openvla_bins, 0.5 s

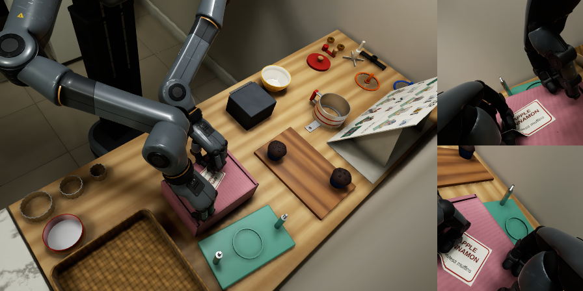R -60 133 781, -26 43 87, 82 57 -4, 26, tips 17 26 124, 25 68 125, 6 68 125, -14 68 121. L -24 64 852, 3 80 60, -85 -29 43, 0, tips 17 -35 108, 24 -52 110, 6 -44 75, -13 -41 67. Base. Camera 819, 13 -55 -82

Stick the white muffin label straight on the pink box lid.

128 128 128 128 128 128 99 128 128 128 128 128 128 128 128 128 128 128 128 129 131 128 129 128 128 0 129 123 125 127 134 124 128 127 126 128 128 126 128 128 128
